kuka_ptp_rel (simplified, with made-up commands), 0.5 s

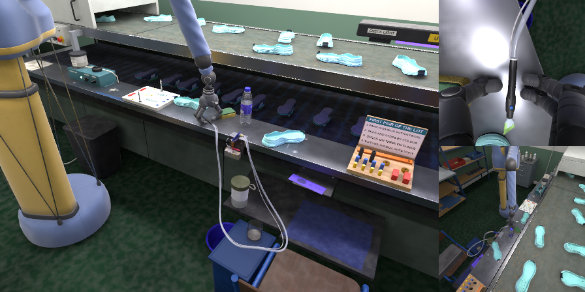R joints 42 94 -127 77 -6 16 -36, 83 -977 752, 0 1 -100, -54 84 1, 32, tips 0 -28 159, 15 26 160, -15 27 160. Torso joints 917. Base. Camera -1387 -1117 1562, 83 4 -55, 6 -100 1

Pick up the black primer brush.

PTP_REL {A1 -0.17, A2 -0.42, A3 -0.28, A4 -0.33, A5 0.46, A6 0.08, A7 0.37}
GRIP(30.6)
SET_thumb({thumb_x 0.0, thumb_y 2.0, thumb_z 0.5})
SET_index({index_x 0.0, index_y -1.8, index_z 0.2})
SET_middle({middle_x 0.0, middle_y -2.4, middle_z 0.1})
